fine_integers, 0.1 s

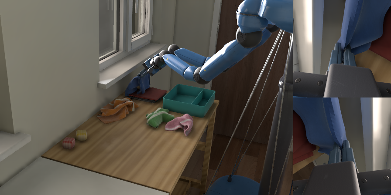R 783 -125 158, 70 16 -69, 69 9 72, 7. L 766 2 159, 72 3 -69, -68 -10 -72, 7. Base. Camera -302 1771 875, 46 -80 -39, -86 -51 4
78346,-12517,15831,16338,19225,8657,681,76592,246,15945,-18396,16484,-7599,721,0,0,0

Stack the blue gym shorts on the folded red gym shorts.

76623,-12740,14537,16571,19473,8359,487,74791,-4,14642,-18679,16716,-7351,703,0,-8,-3
